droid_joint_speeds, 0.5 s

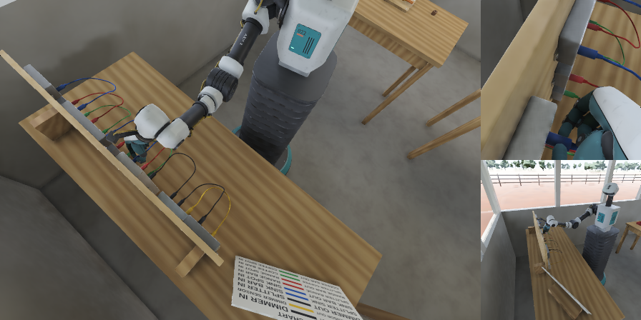R joints 59 2 53 -21 -97 110, 670 -326 253, 46 19 -87, -27 -90 -34, 1, tips 17 35 107, 18 57 108, 6 46 62, -10 43 56, -22 42 51. Torso joints 427. Base. Camera 815 46 1009, -38 -8 -92, -44 89 11

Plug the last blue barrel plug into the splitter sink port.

[0.03, 0.00, -0.07, 0.00, 0.04, 0.01, 0.93, -0.005, -0.057, 0.032, -0.011, 0.052, 0.032, 0.000, 0.000, 0.000, 0.000, 0.000, 0.000, 0.000, 0.000, 0.000, 0.000, -0.001, 0.000, -0.001]
